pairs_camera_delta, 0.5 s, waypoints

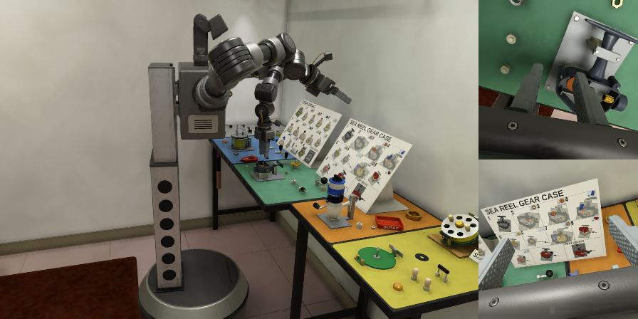R 338 -221 1250, 79 38 48, 32 41 -85, 110. L 117 -29 1709, 1 94 34, 42 31 -85, 36. Base. Camera 642, 2 -94 -34

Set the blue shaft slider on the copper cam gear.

R: position x=+0 y=+0 z=+1 | L: position x=+49 y=-66 z=+195 rotation rx=+0.3 ry=+19.9 rz=-3.1 | base forward=+0 left=+0 turn_left=+0.0
